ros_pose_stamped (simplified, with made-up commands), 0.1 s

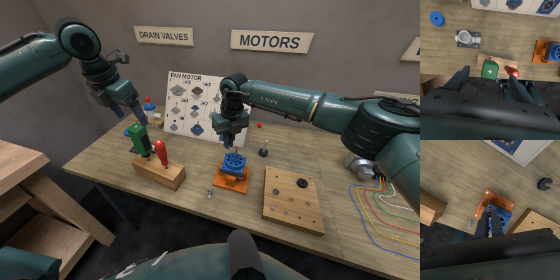R 530 19 138, 0 0 -100, 53 -85 0, 8. L 461 311 261, 20 -6 -98, -28 -96 0, 85. Base. Head 10 41. Camera 112 14 517, 74 13 -66, 17 -99 0
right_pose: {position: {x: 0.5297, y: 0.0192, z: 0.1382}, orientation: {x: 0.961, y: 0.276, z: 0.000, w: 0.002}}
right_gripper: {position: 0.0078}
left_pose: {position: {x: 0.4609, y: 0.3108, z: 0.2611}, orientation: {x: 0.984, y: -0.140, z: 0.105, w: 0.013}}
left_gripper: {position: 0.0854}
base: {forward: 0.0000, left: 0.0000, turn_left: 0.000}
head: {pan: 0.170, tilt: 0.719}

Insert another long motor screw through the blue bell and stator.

right_pose: {position: {x: 0.5297, y: 0.0192, z: 0.1282}, orientation: {x: 0.961, y: 0.276, z: 0.000, w: 0.002}}
right_gripper: {position: 0.0000}
left_pose: {position: {x: 0.4610, y: 0.3109, z: 0.2611}, orientation: {x: 0.984, y: -0.140, z: 0.105, w: 0.013}}
base: {forward: 0.0002, left: 0.0000, turn_left: 0.000}
